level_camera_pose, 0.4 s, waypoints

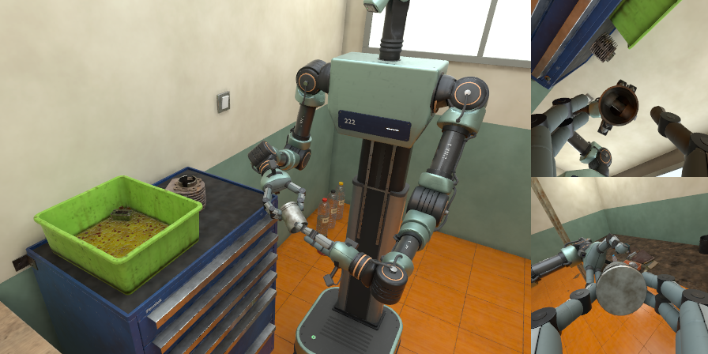R 70 533 842, 33 30 -90, -94 19 -28, 44, tips 0 -30 144, 12 32 146, -12 30 146. L 110 558 776, -73 -11 68, -41 -73 -55, 74, tips 0 46 146, 12 -45 146, -12 -45 147. Camera 1651, 0 46 89, 100 -1 0
R517633461533530410406519472044t500500500i500500500m500500500 L528640444427489568459427445074t500500500i500500500m500500500

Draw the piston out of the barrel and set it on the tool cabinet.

R516633464534534412406516470030t500544476i500459483m500462484 L540641432427489568459427445074t500501500m500499500
